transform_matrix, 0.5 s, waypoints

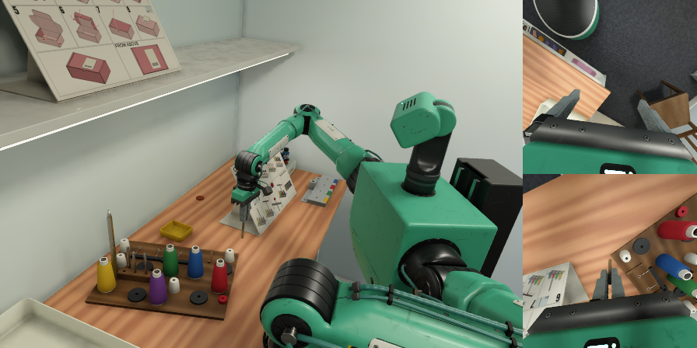R 448 -333 172, 0 0 -100, 58 82 1, 7. L 433 488 385, 0 0 -100, 0 100 0, 110. Base. Camera 516 779 881, -9 -90 -43, -99 6 8
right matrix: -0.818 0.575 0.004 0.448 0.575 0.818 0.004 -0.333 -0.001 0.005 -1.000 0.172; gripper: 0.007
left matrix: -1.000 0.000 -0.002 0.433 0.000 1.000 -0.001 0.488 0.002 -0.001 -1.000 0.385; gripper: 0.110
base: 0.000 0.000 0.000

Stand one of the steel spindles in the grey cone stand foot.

right matrix: -0.565 0.825 0.001 0.325 0.825 0.565 -0.003 -0.497 -0.003 -0.001 -1.000 0.177; gripper: 0.000
left matrix: -1.000 0.000 -0.002 0.433 0.000 1.000 0.000 0.488 0.002 0.000 -1.000 0.385
